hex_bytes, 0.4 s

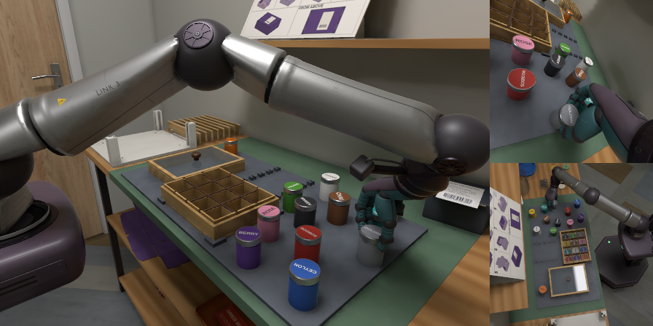R 235 326 469, 0 100 0, -8 0 100, 44, tips 15 15 125, 24 74 125, 6 74 125, -10 40 66, -21 39 60. Base. Camera 394, 0 37 93, 100 1 0

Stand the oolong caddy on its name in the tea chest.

800800800800800800B5980C8577F67FC7F18027FF7E07F98008007E67FD8007E5800800800
